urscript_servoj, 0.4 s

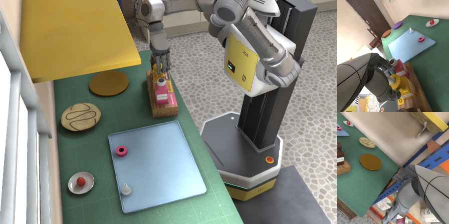R joints 83 119 -48 112 -70 81 -158, 406 -419 1064, 0 0 -100, 100 0 0, 104, tips 9 -10 133, 25 112 135, 7 113 135, -11 113 131. L joints 146 18 -111 88 138 -98 155, 520 -54 995, -1 0 -100, -11 -99 0, 47, tips 13 -19 134, 25 -82 135, 6 -82 136, -11 -83 131. Torso joints 482. Base. Camera 960 938 1815, -31 -63 -71, -90 44 0
servoj([1.4406, 2.0759, -0.8328, 1.9564, -1.2215, 1.4187, -2.7569]) # right
rq_move(0) # right
set_thumb([0.009, -0.010, 0.133]) # right
set_index([0.025, 0.112, 0.135]) # right
set_middle([0.007, 0.113, 0.135]) # right
set_ring([-0.011, 0.113, 0.131]) # right
servoj([2.5535, 0.3151, -1.9385, 1.5338, 2.4134, -1.7130, 2.7055]) # left
rq_move(140) # left
set_thumb([0.013, -0.019, 0.134]) # left
set_index([0.025, -0.082, 0.135]) # left
set_middle([0.006, -0.082, 0.136]) # left
set_ring([-0.011, -0.083, 0.131]) # left
set_torso([0.482])
set_base([0.000, 0.000, 0.0000])

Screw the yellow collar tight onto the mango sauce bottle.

servoj([2.5550, 0.3232, -1.9312, 1.5525, 2.3924, -1.7025, 2.6817]) # left
rq_move(196) # left
set_thumb([0.014, -0.025, 0.134]) # left
set_index([0.025, -0.076, 0.135]) # left
set_middle([0.006, -0.075, 0.136]) # left
set_ring([-0.011, -0.075, 0.131]) # left
set_base([0.000, 0.000, 0.0005])
